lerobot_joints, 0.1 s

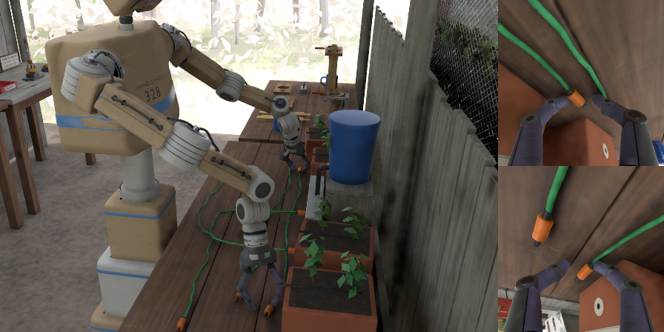R joints 68 20 -111 54 -60 -24 103, 463 -360 18, 17 -35 -92, 90 43 1, 37, tips 0 -26 146, 0 28 146. L joints 43 28 -41 43 -43 -56 33, 485 460 16, 17 34 -92, -90 45 0, 35, tips 0 26 146, 0 -26 146. Torso joints 624. Base. Camera 588 -1269 809, -16 90 -41, 98 17 0
{"right_j1.pos": 68.0, "right_j2.pos": 20.0, "right_j3.pos": -110.8, "right_j4.pos": 54.0, "right_j5.pos": -59.6, "right_j6.pos": -24.0, "right_j7.pos": 103.4, "right_grip.pos": 30, "right_thumb_x.pos": 0.0, "right_thumb_y.pos": -26.3, "right_thumb_z.pos": 145.6, "right_index_x.pos": 0.0, "right_index_y.pos": 27.7, "right_index_z.pos": 146.5, "left_j1.pos": 43.2, "left_j2.pos": 28.3, "left_j3.pos": -40.9, "left_j4.pos": 42.9, "left_j5.pos": -43.4, "left_j6.pos": -56.1, "left_j7.pos": 32.9, "left_grip.pos": 28, "left_thumb_x.pos": 0.0, "left_thumb_y.pos": 26.3, "left_thumb_z.pos": 145.5, "left_index_x.pos": 0.0, "left_index_y.pos": -25.6, "left_index_z.pos": 146.3, "t1.pos": 623.6, "forward.pos": 0.0, "left.pos": 0.0, "turn_left.pos": 0.0}

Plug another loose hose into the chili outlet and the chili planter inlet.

{"right_j1.pos": 66.5, "right_j2.pos": 16.1, "right_j3.pos": -107.7, "right_j4.pos": 45.0, "right_j5.pos": -63.7, "right_j6.pos": -22.0, "right_j7.pos": 108.1, "right_grip.pos": 28, "right_thumb_x.pos": 0.0, "right_thumb_y.pos": -26.4, "right_thumb_z.pos": 145.6, "right_index_x.pos": 0.0, "right_index_y.pos": 25.7, "right_index_z.pos": 146.6, "left_j1.pos": 44.5, "left_j2.pos": 24.8, "left_j3.pos": -38.1, "left_j4.pos": 38.4, "left_j5.pos": -41.8, "left_j6.pos": -61.0, "left_j7.pos": 37.5, "left_grip.pos": 29, "left_thumb_x.pos": 0.0, "left_thumb_y.pos": 26.2, "left_thumb_z.pos": 145.5, "left_index_x.pos": 0.0, "left_index_y.pos": -25.9, "left_index_z.pos": 146.3, "t1.pos": 623.4, "forward.pos": -0.1, "left.pos": 0.0, "turn_left.pos": 0.0}
